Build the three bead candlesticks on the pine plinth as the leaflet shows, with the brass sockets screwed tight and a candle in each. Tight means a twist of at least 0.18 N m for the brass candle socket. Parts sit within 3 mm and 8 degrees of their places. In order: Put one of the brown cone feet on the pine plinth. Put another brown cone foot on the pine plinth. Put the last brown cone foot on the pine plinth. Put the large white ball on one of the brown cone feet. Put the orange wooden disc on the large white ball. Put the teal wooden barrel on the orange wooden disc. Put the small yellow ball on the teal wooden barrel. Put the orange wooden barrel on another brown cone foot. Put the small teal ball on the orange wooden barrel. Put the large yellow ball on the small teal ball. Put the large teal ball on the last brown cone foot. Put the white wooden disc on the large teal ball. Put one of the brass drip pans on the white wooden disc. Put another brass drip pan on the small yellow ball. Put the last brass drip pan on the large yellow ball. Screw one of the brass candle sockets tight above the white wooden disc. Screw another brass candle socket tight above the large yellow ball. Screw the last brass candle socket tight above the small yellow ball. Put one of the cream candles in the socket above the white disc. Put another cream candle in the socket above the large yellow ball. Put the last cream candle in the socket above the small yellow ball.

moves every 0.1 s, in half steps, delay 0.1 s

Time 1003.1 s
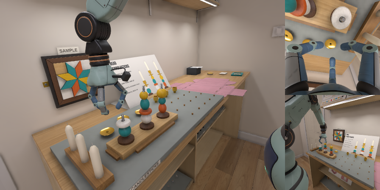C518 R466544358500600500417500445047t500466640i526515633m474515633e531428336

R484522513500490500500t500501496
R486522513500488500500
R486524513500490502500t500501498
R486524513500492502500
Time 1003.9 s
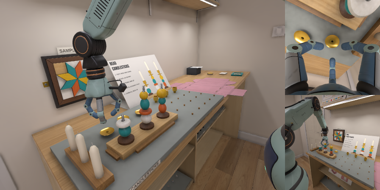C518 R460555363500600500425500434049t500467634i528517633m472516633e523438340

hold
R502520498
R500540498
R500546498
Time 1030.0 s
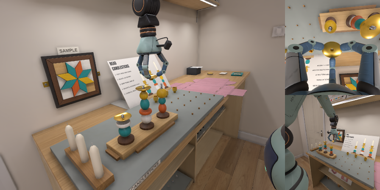C518 R507524388499600501403499477045t500468633i525515633m474515633e558412341

R538502468500492498500
R519506484
hold
hold
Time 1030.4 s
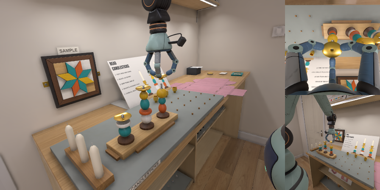C518 R514524382500600500404500471045t500468633i525515633m474515633e564407335

R500500500
R500502500
R500510498
R500520498
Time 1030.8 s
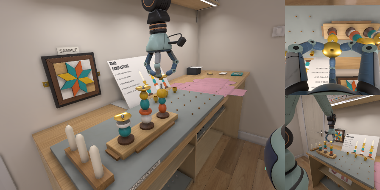C518 R514524382500600500404500471045t500468633i525515633m474515633e564407335

R500524498
R500524500
R500528500
R500530500t500506497i493493495m507497497
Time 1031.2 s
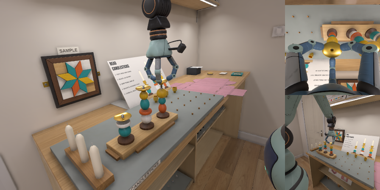C518 R514530382500600500404500471045t500468633i525515633m474515633e562409337

R500518500t500502499i497498499m502499499
Rt500499501i501501500m499501500
Rt500496504i503502501m497502502
Rt500493508i505503504m495503505
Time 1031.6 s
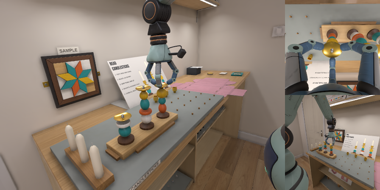C518 R514533382500600500404500471046t500467634i526515633m473515633e560410339

Rt500493508i509505509m492504509
Rt500496505
Rt500496503i504502505
Rt500499500
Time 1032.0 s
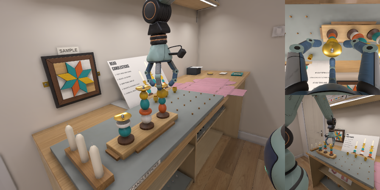C518 R514533382500600500404500471064t500460642i535520641m465520641e560410338

Rt500501499
Rt500503498
Rt500501499
hold
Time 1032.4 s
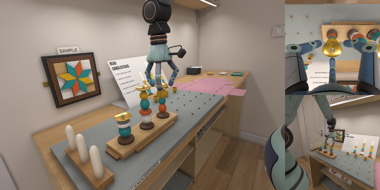C518 R514533382500600500404500471064t500461642i535520642m465520642e560410338

hold
R500490500
R500476500
R500466500
R500464500
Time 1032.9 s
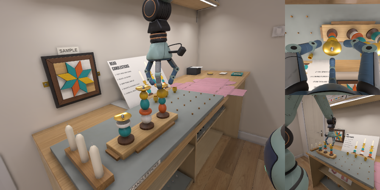C518 R514530382500600500404500471064t500461642i535520642m465520642e561409337

R500476500
hold
hold
hold
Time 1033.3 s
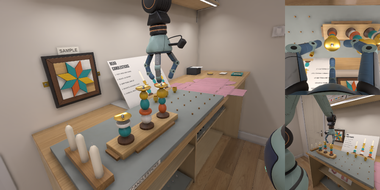C518 R514525382500600500404500471064t500461642i535520642m465520642e563408335

Rt500499500
Rt500493503i505503503m496503503
Rt500480507i517509506m484510506
Rt500469506i528516505m476514506
Rt500468502i529516502m470517502
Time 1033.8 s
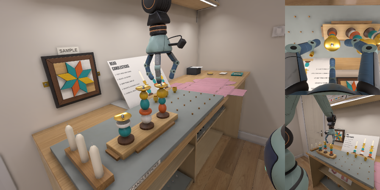C518 R514525382500600500404500471077t500453645i540523645m460523645e563408335

Ri522513499m478513499
Rt500489499
Rt500493499
hold
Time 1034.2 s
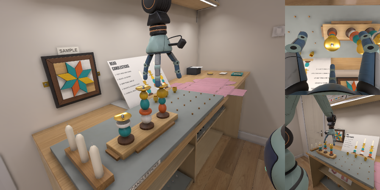C518 R514525382500600500404500471142t500421647i571541647m431540647e563408335

Rt500498499
R500498500t500506500i494497500m505497500
R500482502t500513500i489494500m510494500
R502466508t500512500
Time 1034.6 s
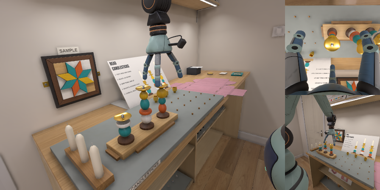C518 R514525382500600500404500471142t500418647i570541647m431540647e563408335

R505472524500498500500t500510499i492495499m509495499
R508488537t500506499i491495499m509495499
R510500547t500505500i491494500m509494500
R510506549t500505500i490494500m510494500
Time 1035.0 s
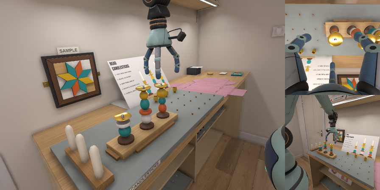C518 R515520386500600500404500471117t500433646i557533647m443533647e565407335

R512510547500498500500t500507500i489494500m511494500
R511514545t500508500i490494500m510494500
R509516545t500508500i490494500m510494500
R509516545t500508500i490494500m510494500
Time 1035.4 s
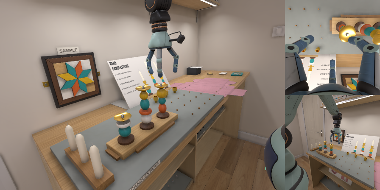C518 R518522397500600500405500470093t500440646i545526647m455526647e563410341

R509516545t500508500i490494500m510494500
R511518545502498500500t500509500i490494500m510494500
R511518545t500511500i490494500m511494500
R509518545t500512500i490494500m509495500
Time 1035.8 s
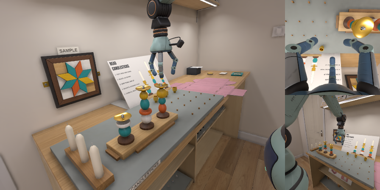C518 R520526406500600500405500469069t500450647i534520647m466519647e561414348

R509520543500498500500t500512500i495497500m505498500
R509520545t500512500i496498500m503498500
R509518543t500505500
R511520543t500502499i493496498m507496498
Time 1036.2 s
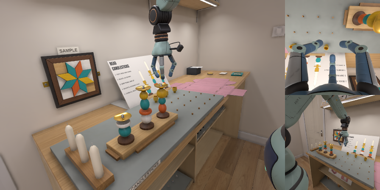C518 R522530416500600499405500468047t500465647i526515647m474515647e559419355

R511520543502498502500t500504500i499500500m501500500
R509520545t500504499i496498498m504498498
R509520545t500508498i493496497m507496497
R509522543500498500500t500500501i501500500m499500500
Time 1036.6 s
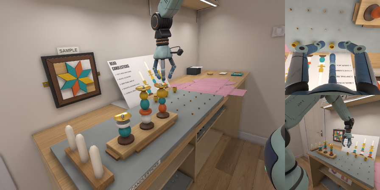C518 R524534426500600500406500467038t500470646i522513646m478513646e559424362

R509520543t500503499i497498499m503498499
R509520543t500499501i506503502m494503502
R511520543
R511522543t500499501
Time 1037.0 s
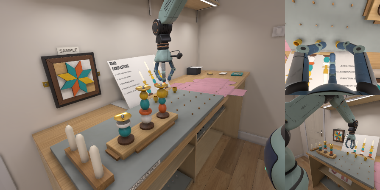C518 R526539436500600499406500466032t500473645i520511645m480511645e558431369

R509524543502498500500
R509524543m499501501
R508524541
R508524539
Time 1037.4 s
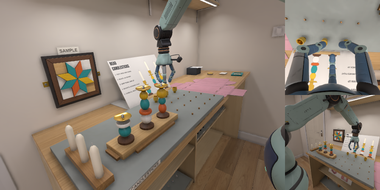C518 R528544445500600500406500465040t500472646i524514646m476514646e558438376

R508528537500498500500
R508528531
R506518517
hold
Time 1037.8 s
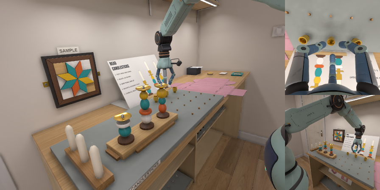C518 R529549453500600499407500464040t500472646i524514646m476514647e558447382

hold
hold
R498500500
R498508500
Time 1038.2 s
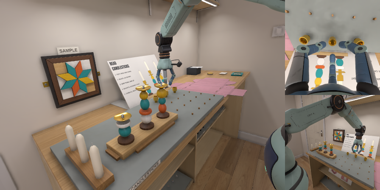C518 R530550454500600500407500465040t500472646i524514646m476514647e558447382

R498524500
R500536500
R500542500
R500542500t500511500i491495500m510494499
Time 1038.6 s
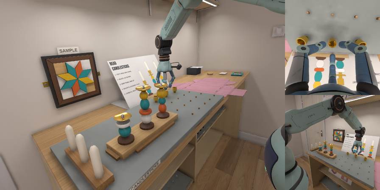C518 R529555454500600500407500464040t500472646i524514646m476514647e558450384

R500536500m510494499
R500524500t500503500i498499500m502499499
R500510500t500503498i495497498m506497498
Rt500508496i489494495m511494495
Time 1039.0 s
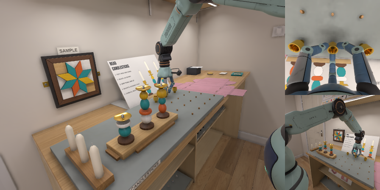C518 R529562454500600500407500464026t500480647i519511647m482510647e557454385

R500502500t500512495i484491492m517490492
Rt500511495m515491492
hold
hold
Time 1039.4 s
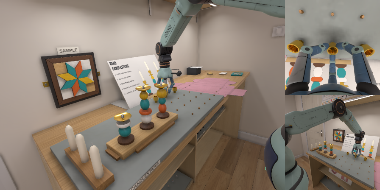C518 R529563454500600500407500464023t500481646i517510646m484509646e557454386

hold
R500494500
R500482500
R500472500
R500464500
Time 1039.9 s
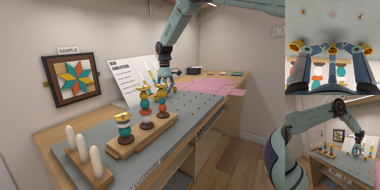C518 R529561454500600500407500464023t500481646i517510646m483509646e557453385

R500468500
hold
hold
hold
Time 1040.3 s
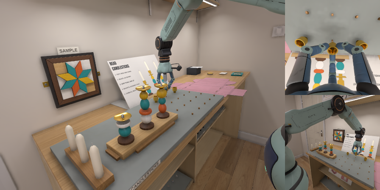C518 R529555454500600500407500465023t500481646i517510646m483509646e558450384

hold
R480490480500498500500
R459480457500492500500
R443470440500478500500
